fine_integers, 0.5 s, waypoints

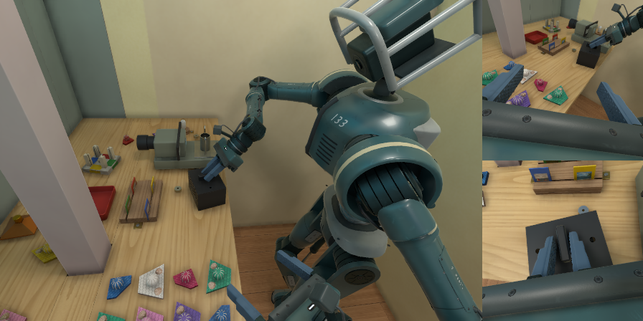R 452 5 1019, 62 35 -70, 50 -87 1, 21. L 267 373 1124, 71 -65 -26, -69 -72 -9, 110. Base. Camera 301 613 1547, 6 -80 -60, -99 -13 7
45215,453,101873,-26366,-7132,-11149,2111,26726,37262,112373,20317,-9004,16204,11000,0,0,0

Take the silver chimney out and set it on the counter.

44591,72,102716,-26366,-7132,-11146,2242,26720,37261,112371,20317,-9004,16204,11000,-1,-1,0
